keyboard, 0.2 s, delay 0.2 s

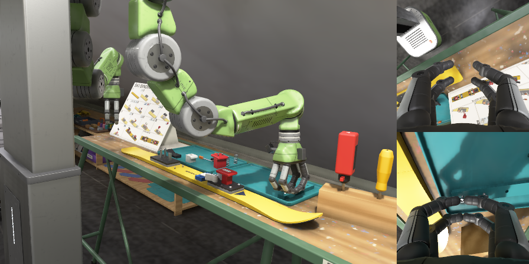R 280 367 953, 7 99 -12, 83 1 56, 4, tips 18 -11 130, 18 9 131, -18 7 131, -18 -7 131. L -353 261 1445, 0 100 0, -20 0 98, 35, tips 18 26 146, 18 -25 146, -18 -26 146, -18 25 146. Base. Camera 1249, 1 20 98, 100 -4 0

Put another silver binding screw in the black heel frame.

R> d1 r7 x4
